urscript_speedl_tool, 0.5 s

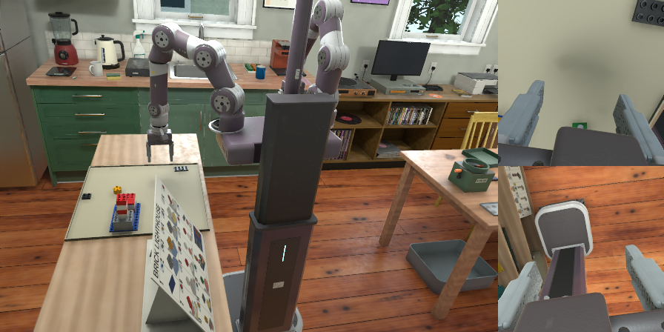R 237 563 1558, 0 100 0, 96 0 28, 94. L -311 740 1309, -1 100 0, 97 1 25, 78. Base. Camera 866, 4 50 87, 100 -8 0

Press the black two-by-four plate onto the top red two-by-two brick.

speedl(in_tool([0.001, 0.001, 0.001, 0.00, 0.00, 0.00]), a=5) # right
rq_move(0) # right
speedl(in_tool([0.154, 0.142, 0.082, -0.01, -0.01, -0.04]), a=5) # left
rq_move(42) # left
set_base([0.000, 0.000, 0.000])
